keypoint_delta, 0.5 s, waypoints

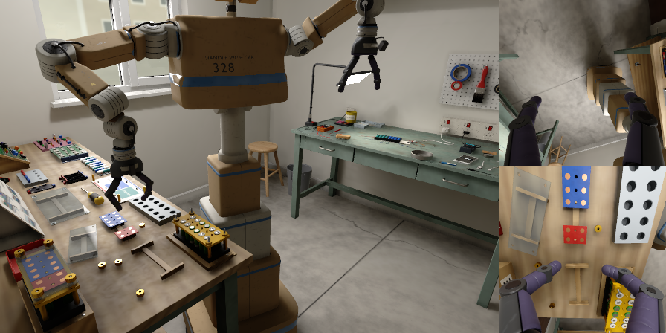R -353 447 838, 1 100 0, 72 0 69, 60, tips 0 -41 141, 0 36 136. L 354 128 1030, 0 100 0, -91 0 -41, 126, tips 0 75 146, 0 -74 147. Base. Camera 1371, 0 36 93, 100 0 0

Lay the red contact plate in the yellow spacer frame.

R463552507506500506493500494t500504494i500500499 L500500499 B500500500
